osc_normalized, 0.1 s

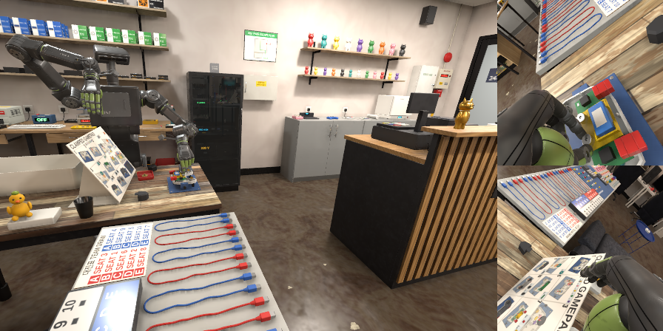R 424 -44 1107, 0 0 -100, 100 0 0, 96, tips 15 -12 123, 21 106 124, 4 106 125, -13 107 122, -28 104 102. L 562 313 804, -2 1 -100, -100 -4 2, 0, tips 15 -37 123, 16 -60 124, 6 -44 69, -10 -40 61, -21 -39 55. Base. Camera 1747 136 1244, -86 40 -32, 41 91 4

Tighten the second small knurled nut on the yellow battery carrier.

[0.000, 0.000, 0.000, 0.000, 0.000, 0.000, -1.00, 0.000, 0.000, 0.000, 0.000, 0.000, 0.000, 0.000, 0.000, 0.000, 0.000, 0.000, 0.000, 0.000, 0.000, 0.000, 0.010, -0.002, 0.002, -0.012, -0.001, -0.289, 1.00, -0.007, 0.018, 0.006, -0.002, -0.012, 0.001, 0.000, -0.001, -0.010, 0.001, 0.001, -0.016, -0.004, 0.000, -0.009, 0.000, 0.000, 0.000]
